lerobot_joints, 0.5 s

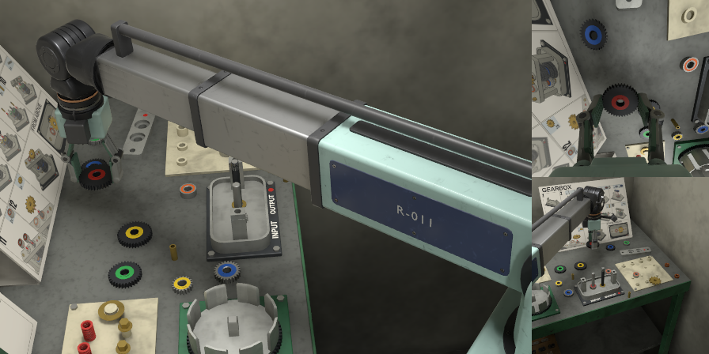R joints 6 87 170 166 0 -87 56, 842 -79 74, 0 0 -100, -88 -47 0, 55. Torso joints 715. Base. Camera -43 654 934, 47 -63 -62, -83 -56 -5
{"j1.pos": 5.7, "j2.pos": 86.9, "j3.pos": 170.1, "j4.pos": 166.4, "j5.pos": 0.0, "j6.pos": -86.9, "j7.pos": 56.3, "grip.pos": 58, "t1.pos": 715.0, "forward.pos": 0.0, "left.pos": 0.0, "turn_left.pos": 0.0}

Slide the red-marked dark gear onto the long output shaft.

{"j1.pos": 10.4, "j2.pos": 92.4, "j3.pos": 123.9, "j4.pos": 120.3, "j5.pos": 0.1, "j6.pos": -92.2, "j7.pos": 66.6, "grip.pos": 47, "t1.pos": 715.0, "forward.pos": 0.1, "left.pos": -0.1, "turn_left.pos": 0.0}
